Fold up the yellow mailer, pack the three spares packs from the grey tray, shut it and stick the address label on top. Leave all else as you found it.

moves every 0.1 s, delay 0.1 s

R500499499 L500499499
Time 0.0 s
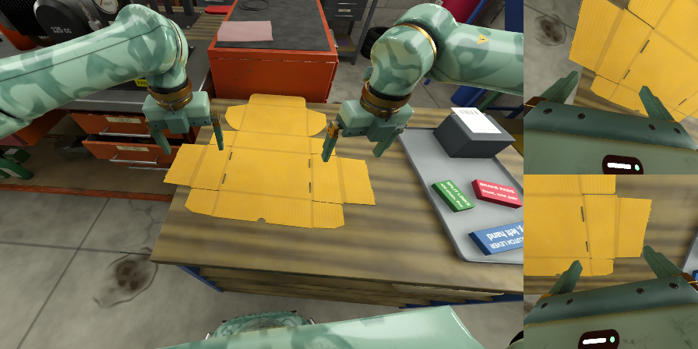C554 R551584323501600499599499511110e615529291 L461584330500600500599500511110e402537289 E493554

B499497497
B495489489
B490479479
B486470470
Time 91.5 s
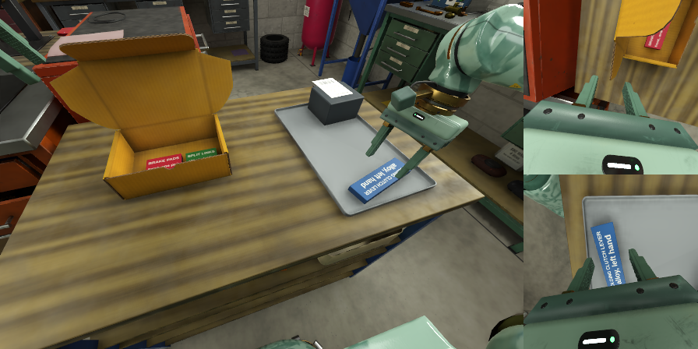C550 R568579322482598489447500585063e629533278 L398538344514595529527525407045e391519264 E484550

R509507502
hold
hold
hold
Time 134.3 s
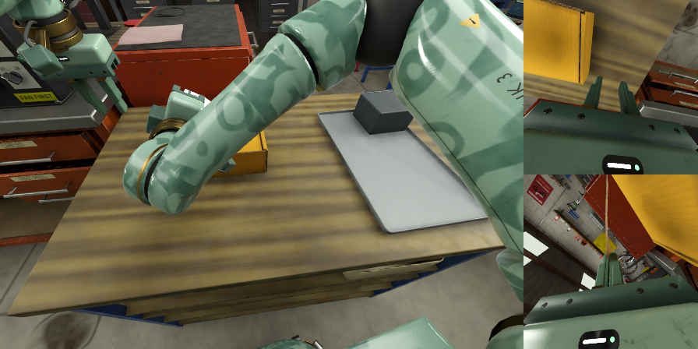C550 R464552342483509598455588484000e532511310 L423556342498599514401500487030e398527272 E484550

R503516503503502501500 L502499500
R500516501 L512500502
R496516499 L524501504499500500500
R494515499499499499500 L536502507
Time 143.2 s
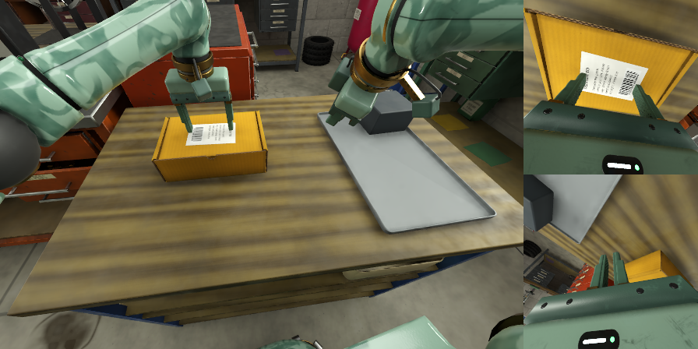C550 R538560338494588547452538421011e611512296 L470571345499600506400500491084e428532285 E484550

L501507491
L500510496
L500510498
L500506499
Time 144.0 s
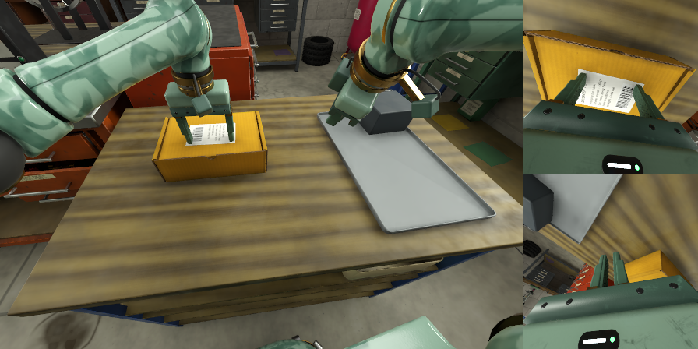C550 R538560338494588547452538421011e611512296 L470575340499600505400500491084e423534284 E484550

R500499499500500500540 L496473498
R500499498500500500540 L491470495500499500500
R500499499500500500540 L480474491502494499500
R500499500500500500523 L470480486503488499500
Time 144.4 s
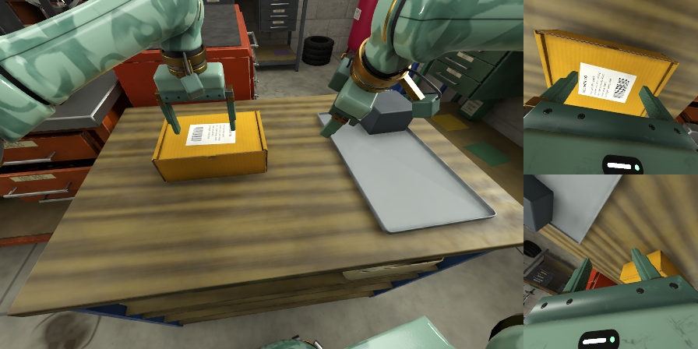C550 R538560338494588547452538421087e611512296 L468565339499600505400500490110e422528284 E484550

L462483481504485499500
L460486479504485499500
R500500499 L459487479503485499500
L459487480503485499500
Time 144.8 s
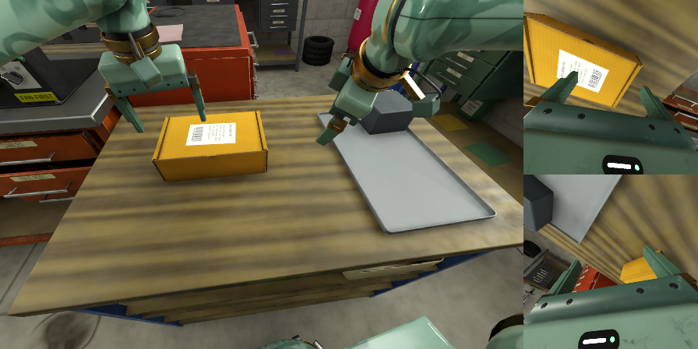C550 R538560338494588546452538421110e611512296 L453558332499599512404503471110e405523276 E484550

L463488482503487499500
L469489484502489499500
L476492488502491499500
L482494491501494500500
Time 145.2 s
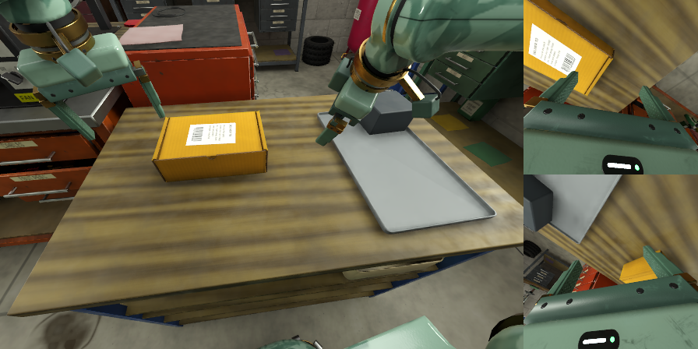C550 R538560338494588547452538421110e611512296 L437553324499599516412506453110e392520265 E484550

L491496495500497500500
L497499498
hold
hold
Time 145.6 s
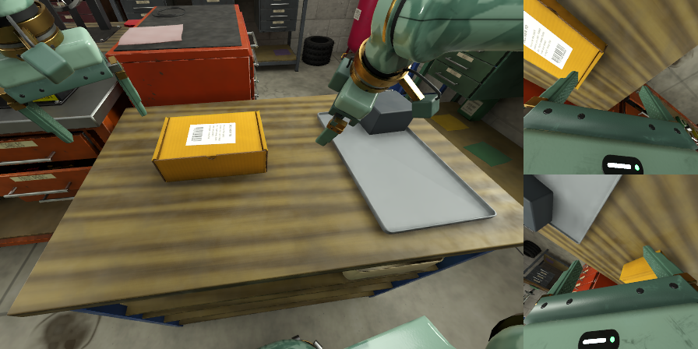C550 R538560338494588546452538421110e611512296 L433551322498599517415508448110e388519261 E484550

hold
hold
hold
R500499499
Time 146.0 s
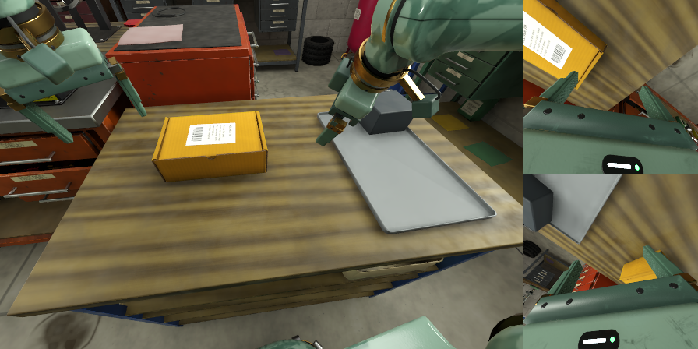C550 R538560338494588547452538421110e611512296 L433552322498599517415507448110e388519261 E484550

hold
hold
hold
hold
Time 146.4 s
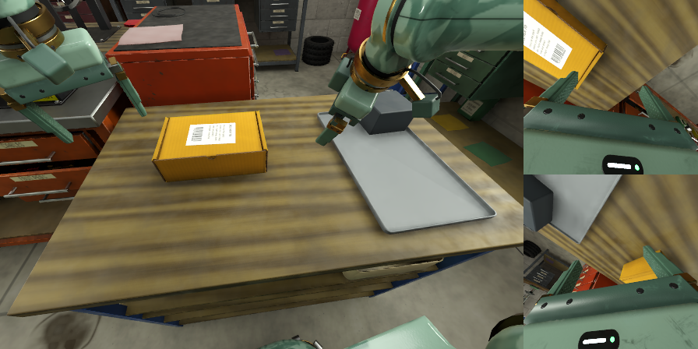C550 R538560338494588547452538421110e611512296 L433552322498599517415507448110e388519261 E484550

done
